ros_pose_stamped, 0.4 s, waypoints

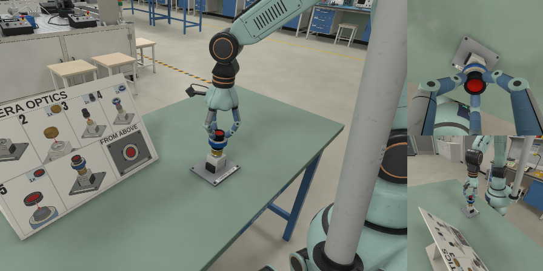R 305 248 145, 0 0 -100, 34 -94 0, 33, tips 0 -24 147, 22 9 146, -22 13 147. Base. Camera -250 598 551, 74 -40 -54, -45 -89 5
pose: {position: {x: 0.3052, y: 0.2483, z: 0.1454}, orientation: {x: -0.985, y: -0.174, z: -0.002, w: 0.001}}
gripper: {position: 0.0335}
thumb: {thumb_x: 0.0000, thumb_y: -0.0242, thumb_z: 0.1469}
index: {index_x: 0.0220, index_y: 0.0093, index_z: 0.1462}
middle: {middle_x: -0.0224, middle_y: 0.0135, middle_z: 0.1467}
base: {forward: 0.0000, left: 0.0000, turn_left: 0.000}

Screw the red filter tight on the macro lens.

pose: {position: {x: 0.3010, y: 0.2447, z: 0.1910}, orientation: {x: -0.984, y: -0.175, z: -0.002, w: 0.001}}
gripper: {position: 0.0670}
thumb: {thumb_x: 0.0000, thumb_y: -0.0468, thumb_z: 0.1468}
index: {index_x: 0.0401, index_y: 0.0222, index_z: 0.1471}
middle: {middle_x: -0.0406, middle_y: 0.0240, middle_z: 0.1467}
base: {forward: -0.0002, left: 0.0001, turn_left: 0.000}
